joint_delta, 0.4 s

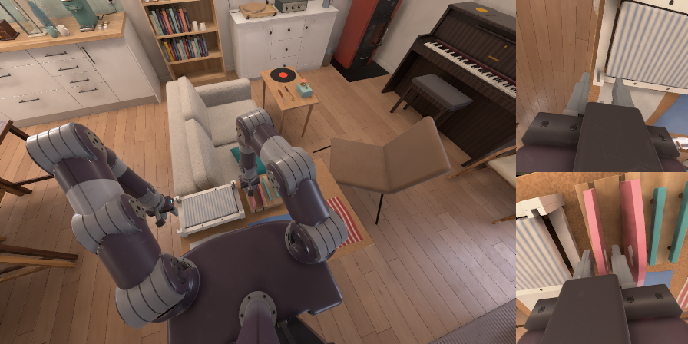R joints -13 57 21 96 3 7 11, 410 -103 107, -1 0 -100, 0 -100 0, 30. L joints 16 58 -9 130 7 2 -23, 365 276 177, -1 -1 -100, 0 -100 1, 37. Torso joints 846. Base. Camera 9 -20 947, 50 -16 -85, -30 -95 0

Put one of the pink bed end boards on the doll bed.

R500500500501497500503470 B500500500
